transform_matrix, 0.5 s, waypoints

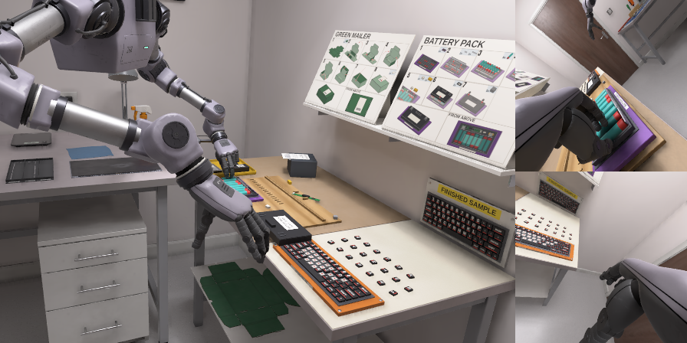R 419 -479 216, 0 0 -100, 100 0 0, 96, tips 15 -12 123, 26 105 124, 5 106 125, -16 106 122, -40 102 103. L 280 382 49, 28 -14 -95, -42 87 -25, 21, tips 15 -26 124, 22 -61 125, 5 -62 125, -12 -43 56, -28 -40 51. Base. Camera 517 -1169 593, -7 95 -32, 99 10 6
right matrix: 0.000 1.000 0.000 0.419 1.000 0.000 0.000 -0.479 0.000 0.000 -1.000 0.216; gripper: 0.096; thumb: 0.015 -0.012 0.123; index: 0.026 0.105 0.124; middle: 0.005 0.106 0.125; ring: -0.016 0.106 0.122; little: -0.040 0.102 0.103
left matrix: -0.862 -0.421 0.281 0.280 -0.471 0.871 -0.141 0.382 -0.186 -0.254 -0.949 0.049; gripper: 0.021; thumb: 0.015 -0.026 0.124; index: 0.022 -0.061 0.125; middle: 0.005 -0.062 0.125; ring: -0.012 -0.043 0.056; little: -0.028 -0.040 0.051
base: 0.000 0.000 0.000

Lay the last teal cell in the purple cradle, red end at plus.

left matrix: -0.868 -0.489 0.084 0.265 -0.493 0.869 -0.035 0.395 -0.056 -0.072 -0.996 0.051; thumb: 0.015 -0.029 0.125; index: 0.022 -0.065 0.126; middle: 0.005 -0.064 0.125; ring: -0.012 -0.042 0.061; little: -0.027 -0.037 0.057
